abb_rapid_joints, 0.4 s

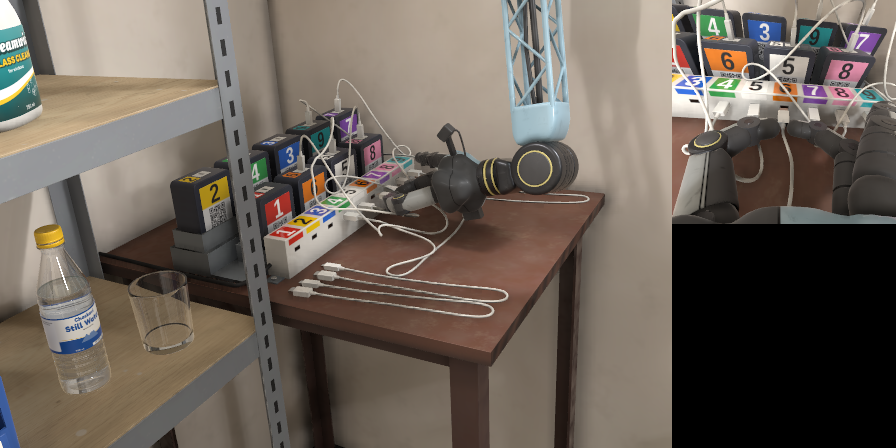R joints 45 92 6 106 -34 -85 73, 641 -278 50, 95 -13 -28, -12 -99 3, 8, tips 0 -17 158, 30 117 164, 0 14 160, -30 126 156. Torso joints 820. Base. Camera 191 822 484, 43 -82 -37, -90 -43 -9
MoveAbsJ [44.7,92.4,5.8,105.6,-33.6,-85.2,72.6], vmax, fine, tool0;
g_MoveTo 8.0;
Set_thumb [0.0,-17.4,158.4];
Set_index [30.3,116.8,163.8];
Set_middle [0.0,13.9,160.5];
Set_ring [-30.3,125.5,155.6];
Set_torso [820.2];
Set_base [0.0,0.0,0.0];

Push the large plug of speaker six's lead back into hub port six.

MoveAbsJ [45.0,93.6,6.2,104.1,-33.9,-86.1,72.8], vmax, fine, tool0;
g_MoveTo 0.0;
Set_thumb [0.0,-3.4,149.5];
Set_index [30.3,121.6,159.1];
Set_middle [0.0,-8.7,146.3];
Set_ring [-30.3,125.6,155.6];
